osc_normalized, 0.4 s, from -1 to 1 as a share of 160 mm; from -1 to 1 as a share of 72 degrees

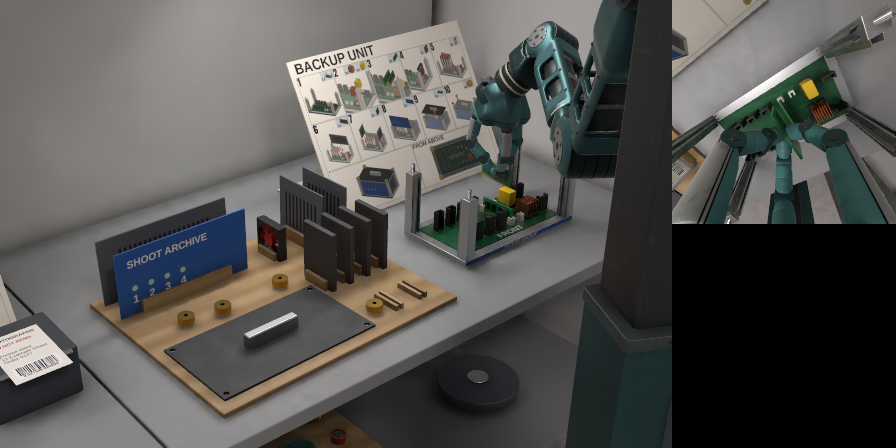R 556 -8 109, 5 1 -100, -55 -83 -4, 0, tips 0 -6 148, 9 5 150, -6 3 148. Base. Camera -926 557 816, 87 -17 -46, -19 -98 -1

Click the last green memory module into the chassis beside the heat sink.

[0.023, -0.109, -0.221, 0.000, 0.000, 0.000, 0.70, 0.000, 0.000, 0.000, 0.000, 0.000, 0.000, 0.000, 0.000, 0.000, 0.000, 0.000, 0.000]
